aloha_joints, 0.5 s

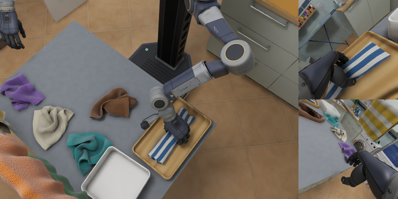R joints 55 60 -40 64 74 -85 -52, 578 -382 113, 10 10 -99, 74 66 14, 50, tips 15 15 125, 21 79 125, 4 79 126, -12 80 122, -27 82 109. L joints 52 97 -120 87 65 -80 126, 494 415 28, 0 -1 -100, -11 -99 0, 52, tips 16 -11 124, 21 -78 125, 4 -77 126, -13 -74 122, -28 -73 110. Torso joints 541. Base. Camera 766 494 1099, -30 -23 -93, -61 79 0
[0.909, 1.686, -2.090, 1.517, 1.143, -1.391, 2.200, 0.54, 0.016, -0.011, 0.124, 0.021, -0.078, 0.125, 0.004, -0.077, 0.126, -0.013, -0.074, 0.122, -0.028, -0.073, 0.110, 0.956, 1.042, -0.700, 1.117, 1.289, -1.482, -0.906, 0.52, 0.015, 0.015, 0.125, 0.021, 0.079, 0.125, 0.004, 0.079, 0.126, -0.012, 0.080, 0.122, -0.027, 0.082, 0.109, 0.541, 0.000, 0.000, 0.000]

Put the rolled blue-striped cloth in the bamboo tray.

[0.917, 1.679, -2.094, 1.505, 1.136, -1.379, 2.188, 0.39, 0.017, -0.031, 0.122, 0.021, -0.067, 0.124, 0.004, -0.071, 0.124, -0.013, -0.071, 0.122, -0.028, -0.074, 0.110, 0.956, 1.042, -0.700, 1.116, 1.289, -1.482, -0.906, 0.51, 0.015, 0.015, 0.125, 0.021, 0.080, 0.126, 0.004, 0.079, 0.126, -0.012, 0.080, 0.122, -0.027, 0.081, 0.109, 0.541, 0.000, 0.000, 0.000]
